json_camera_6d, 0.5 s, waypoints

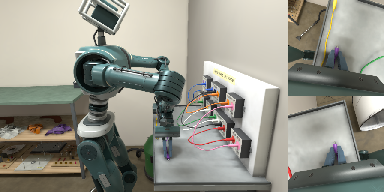R 105 257 838, 1 97 -25, -100 2 3, 11. L 116 138 1229, 6 66 75, 100 -3 -6, 12. Base. Camera 507, -4 -96 -29
{"right": {"position": [0.105, 0.257, 0.838], "rotation": [-0.038, -0.248, -0.968, -0.999, 0.017, 0.035], "gripper": 0.011}, "left": {"position": [0.116, 0.138, 1.229], "rotation": [0.019, -0.755, 0.656, 0.998, -0.026, -0.060], "gripper": 0.012}, "base": [0.000, 0.000, 0.000]}

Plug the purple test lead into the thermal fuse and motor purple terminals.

{"right": {"position": [0.106, 0.133, 0.849], "rotation": [0.139, -0.192, -0.972, -0.973, 0.155, -0.170], "gripper": 0.000}, "left": {"position": [0.139, 0.066, 1.243], "rotation": [0.214, -0.740, 0.638, 0.955, 0.023, -0.294], "gripper": 0.000}, "base": [0.000, 0.000, 0.000]}
